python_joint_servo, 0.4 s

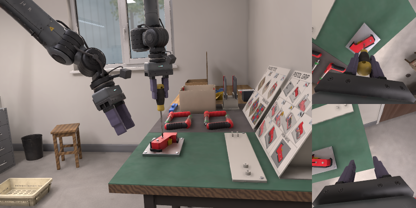R joints -29 56 -43 109 11 -35 -131, 210 -300 158, 42 7 -91, 17 -99 0, 52. L joints 0 5 -74 94 60 -92 150, 203 -42 211, -1 2 -100, -69 -72 -1, 33. Torso joints 729. Base. Camera 632 -926 350, -45 88 -17, 90 44 -6
right.servo_j([-0.507, 0.973, -0.753, 1.901, 0.201, -0.603, -2.285])
right.gripper.move(0.052)
left.servo_j([0.000, 0.083, -1.285, 1.645, 1.039, -1.600, 2.626])
left.gripper.move(0.033)
torso.move(0.729)
base.move(0.000, 0.000, 0.000)

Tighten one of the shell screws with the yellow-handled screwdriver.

right.servo_j([-0.507, 0.974, -0.753, 1.901, 0.200, -0.603, -2.284])
left.servo_j([-0.020, 0.122, -1.255, 1.678, 0.784, -1.575, 2.277])
left.gripper.move(0.000)
